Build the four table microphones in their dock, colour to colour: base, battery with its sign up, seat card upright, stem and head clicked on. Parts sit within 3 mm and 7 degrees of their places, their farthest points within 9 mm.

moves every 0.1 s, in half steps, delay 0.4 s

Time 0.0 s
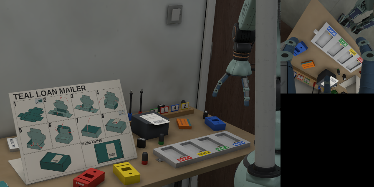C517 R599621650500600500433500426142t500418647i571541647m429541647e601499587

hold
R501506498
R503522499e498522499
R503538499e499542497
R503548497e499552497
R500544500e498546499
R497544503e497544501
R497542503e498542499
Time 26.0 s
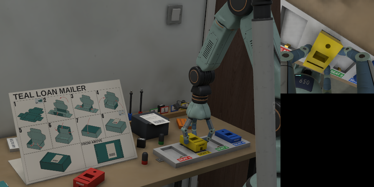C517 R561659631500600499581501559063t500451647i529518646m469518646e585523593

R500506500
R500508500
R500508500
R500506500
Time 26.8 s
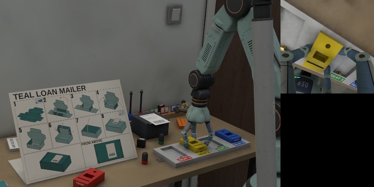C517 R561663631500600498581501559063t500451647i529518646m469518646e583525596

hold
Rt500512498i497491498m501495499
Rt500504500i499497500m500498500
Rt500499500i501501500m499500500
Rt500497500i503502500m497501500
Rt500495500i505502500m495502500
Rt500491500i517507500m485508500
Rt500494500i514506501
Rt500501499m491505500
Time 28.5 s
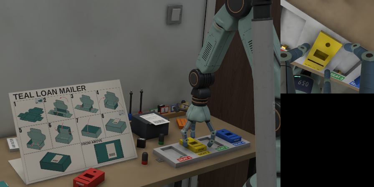C517 R561659631500600498581501559092t500446647i547527647m454527646e586523592

R428478445500492500500t500501500i500499500m499500500
R422482436500490500500i501500500m499500500
R419486433500488500500m498501500
R419488433499488502500i501501500
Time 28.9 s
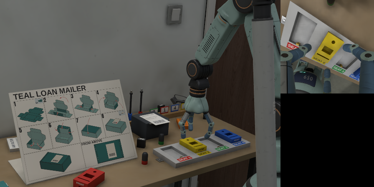C517 R555651626500600499580501560084t500450647i543525647m457525646e588519585

R418492435499488502500
R418494435499488502500
R418496435497488501500
R417498433497488501500
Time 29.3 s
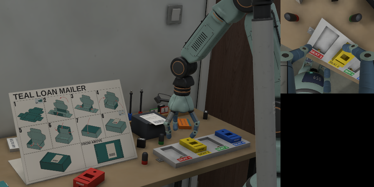C517 R540647614500600500575500566083t500451647i543524647m457525646e586519581

R419498433499488502500
R421498434500488500500
R418500435500488500500
R416502435499488502500
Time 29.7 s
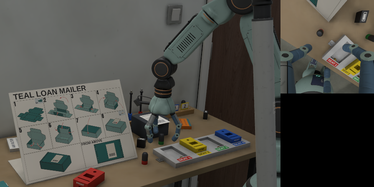C517 R520645597500600499568500573084t500450647i543525647m457525646e576522578

R418502435499488502500
R419504433499488502500
R417506433499488502500
R418508435500488500500
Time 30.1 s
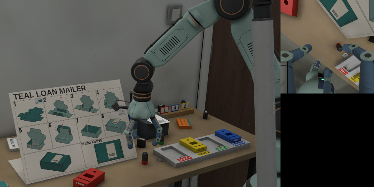C517 R502645583501600500561500579084t500450647i543525647m457525646e565527574

R420510436500490500500
R424516437499492502500
R430522443499492502500
R447528457
